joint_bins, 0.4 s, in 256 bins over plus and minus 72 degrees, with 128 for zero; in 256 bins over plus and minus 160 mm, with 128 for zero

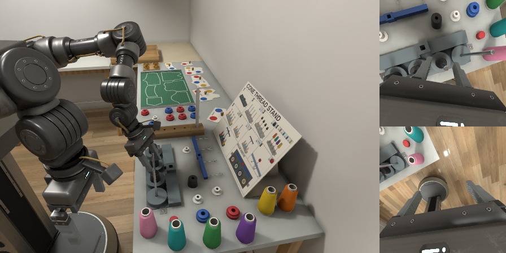R joints 125 39 -113 115 -78 25 163, 475 -280 267, 0 0 -100, 0 -100 0, 110. L joints 102 7 -114 107 -61 -20 -9, 541 30 107, 40 -13 -91, -30 -95 0, 52. Torso joints 698. Base. Camera 694 -550 675, -3 82 -57, 100 4 1

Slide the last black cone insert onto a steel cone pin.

128 128 128 127 128 128 128 255 132 128 129 105 133 143 108 135 128 128 128 128
